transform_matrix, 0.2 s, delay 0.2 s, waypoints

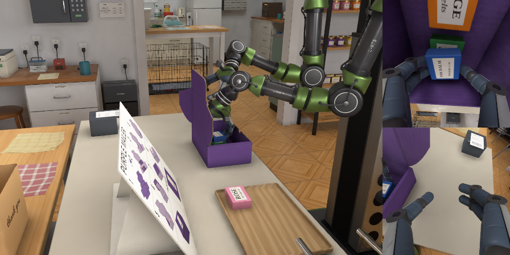R 509 -241 161, 79 8 -61, 31 -91 27, 44, tips 0 -32 146, 12 30 147, -12 30 147. L 520 -54 47, 0 -24 -97, 100 1 0, 51, tips 0 31 145, 12 -38 146, -12 -35 147. Base. Camera 876 1119 545, -20 -91 -36, -98 22 -1
right matrix: 0.539 0.305 0.785 0.509 0.399 -0.913 0.081 -0.241 0.742 0.270 -0.614 0.161; gripper: 0.044; thumb: 0.000 -0.032 0.146; index: 0.012 0.030 0.147; middle: -0.012 0.030 0.147
left matrix: -0.010 1.000 0.002 0.520 0.970 0.010 -0.244 -0.054 -0.244 0.000 -0.970 0.047; gripper: 0.051; thumb: 0.000 0.031 0.145; index: 0.012 -0.038 0.146; middle: -0.012 -0.035 0.147
base: 0.000 0.000 0.000

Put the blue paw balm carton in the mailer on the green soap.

right matrix: 0.546 0.301 0.782 0.509 0.395 -0.916 0.077 -0.240 0.739 0.267 -0.619 0.161; thumb: 0.000 -0.031 0.146; index: 0.012 0.029 0.147; middle: -0.012 0.029 0.147
left matrix: -0.010 1.000 0.002 0.520 0.970 0.010 -0.243 -0.054 -0.243 -0.001 -0.970 0.045; gripper: 0.060; thumb: 0.000 0.038 0.145; index: 0.012 -0.039 0.146; middle: -0.012 -0.038 0.147
base: 0.000 0.000 -0.001
